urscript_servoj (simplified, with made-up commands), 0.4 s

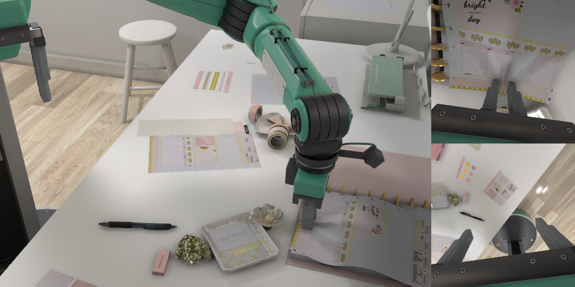R joints 103 13 -86 85 -78 98 -106, 576 25 346, 0 0 -100, 0 -100 0, 110. L joints 58 53 -64 73 71 -86 -121, 649 475 32, -2 3 -100, 67 -74 -3, 16. Torso joints 589. Camera 1180 1 638, -74 40 -54, 48 88 0
right: servoj([1.7993, 0.2246, -1.4984, 1.4915, -1.3575, 1.7102, -1.8530])
right: rq_move(0)
left: servoj([1.0156, 0.9174, -1.1103, 1.2685, 1.2378, -1.5023, -2.1112])
left: rq_move(217)
set_torso([0.589])

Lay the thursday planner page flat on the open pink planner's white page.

right: servoj([1.8022, 0.2282, -1.4962, 1.4991, -1.3556, 1.7112, -1.8481])
left: servoj([1.0353, 0.9408, -1.0961, 1.3106, 1.2515, -1.5461, -2.0988])
